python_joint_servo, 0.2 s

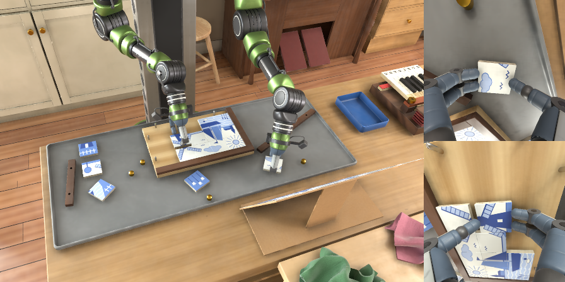R joints -22 -12 105 -20 -53 -151, 456 -107 793, 9 0 -100, -100 1 -9, 48, tips 0 -31 129, 12 34 133, -12 34 133. L joints -2 20 66 25 -54 138, 642 160 773, 0 0 -100, 82 -57 -1, 45, tips 0 31 129, 12 -31 131, -12 -31 131. Torso joints 657. Base. Camera 1275 -333 1704, -63 26 -73, 35 94 4
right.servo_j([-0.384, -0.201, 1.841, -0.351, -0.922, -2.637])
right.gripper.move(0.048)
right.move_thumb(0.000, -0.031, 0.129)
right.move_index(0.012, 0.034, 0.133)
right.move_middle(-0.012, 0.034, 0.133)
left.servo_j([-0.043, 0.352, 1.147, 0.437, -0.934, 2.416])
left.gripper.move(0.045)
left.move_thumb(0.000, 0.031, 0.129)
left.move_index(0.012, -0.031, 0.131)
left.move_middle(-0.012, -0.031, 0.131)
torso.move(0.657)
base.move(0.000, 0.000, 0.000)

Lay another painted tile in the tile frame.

right.servo_j([-0.396, -0.214, 1.837, -0.406, -0.862, -2.593])
right.gripper.move(0.050)
right.move_thumb(0.000, -0.032, 0.129)
right.move_index(0.012, 0.034, 0.134)
right.move_middle(-0.012, 0.035, 0.134)
left.servo_j([-0.043, 0.353, 1.149, 0.436, -0.938, 2.418])
left.gripper.move(0.030)
left.move_thumb(0.000, 0.020, 0.124)
left.move_index(0.012, -0.021, 0.128)
left.move_middle(-0.012, -0.021, 0.128)
